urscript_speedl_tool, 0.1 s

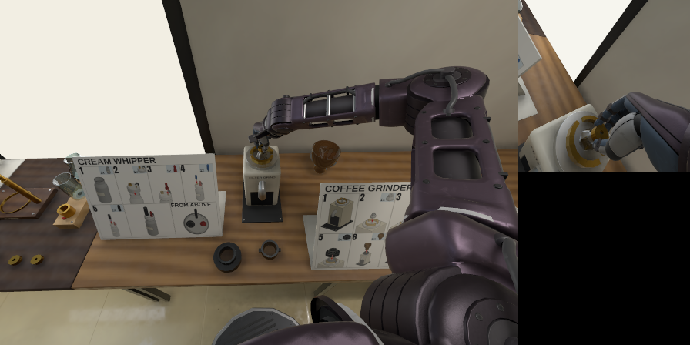R 7 464 472, 0 100 -1, -41 1 91, 14, tips 9 25 104, 21 51 106, 4 52 105, -8 36 47, -18 35 43. Base. Head -22 51. Camera 724, 0 78 63, 100 0 0

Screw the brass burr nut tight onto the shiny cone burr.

speedl(in_tool([-0.004, -0.002, 0.000, 0.01, 0.02, 1.91]), a=5)
rq_move(254)
set_thumb([0.022, -0.002, -0.003])
set_index([0.000, 0.000, 0.000])
set_middle([0.006, -0.016, -0.001])
set_ring([0.000, 0.000, 0.000])
set_little([0.000, 0.000, 0.000])
set_base([0.000, 0.000, 0.00])
set_head([0.00, 0.00])
